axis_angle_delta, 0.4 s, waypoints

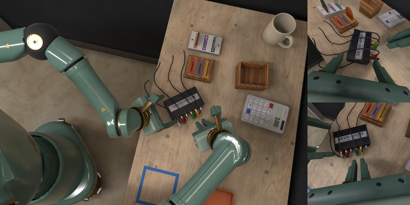R 674 -251 63, 6 49 -87, 100 -10 1, 10. L 604 -152 54, 71 -6 -71, -9 -100 -1, 83. Camera 478 -286 946, 11 19 -97, 85 -52 -1

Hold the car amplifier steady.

right position: -0.4 0.5 0.2; rotation: 0.03 -0.53 0.85 0.1
left position: 1.6 0.0 -2.0; rotation: -0.84 0.18 -0.51 0.4
